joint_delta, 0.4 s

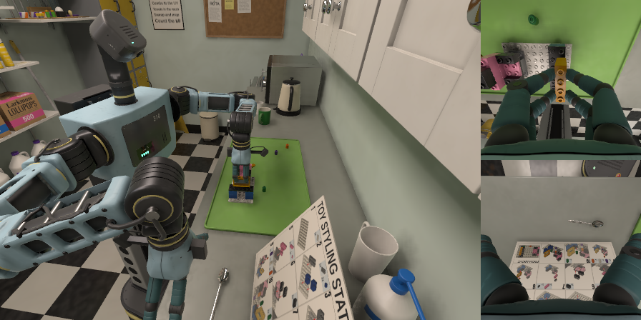R joints 99 67 -80 97 96 -108 -73, 466 -352 222, 0 0 -100, -25 97 0, 112, tips 19 -95 113, 19 94 113, -19 94 113, -19 -94 113. L joints 81 40 -77 117 -93 100 3, 399 106 115, -1 1 -100, 29 -96 -1, 9, tips 19 12 130, 19 -13 131, -19 -13 131, -19 12 130. Torso joints 731. Base. Camera 646 -520 636, -31 77 -55, 93 37 0

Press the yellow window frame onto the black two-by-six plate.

R499500500500500501500500i500500500m500500500r500500500 L492502496503491490500491t500480490i500533479m500531481r500470482 B500500500
